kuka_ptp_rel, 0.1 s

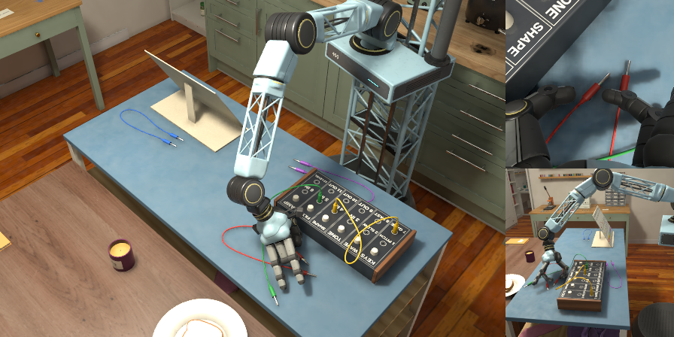R joints -13 68 20 70 18 57 -38, 702 455 19, -40 42 -81, 66 75 7, 38, tips 0 -33 158, 30 125 156, 0 28 160, -30 125 157. Torso joints 591. Base. Camera 1332 1197 1325, -38 -60 -70, -84 54 0

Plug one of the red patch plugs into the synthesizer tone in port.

PTP_REL {A1 -0.04, A2 0.31, A3 -0.01, A4 -0.20, A5 -0.04, A6 -0.09, A7 -0.05}
GRIP(27.5)
SET_middle({middle_x 0.0, middle_y -1.6, middle_z 0.0})
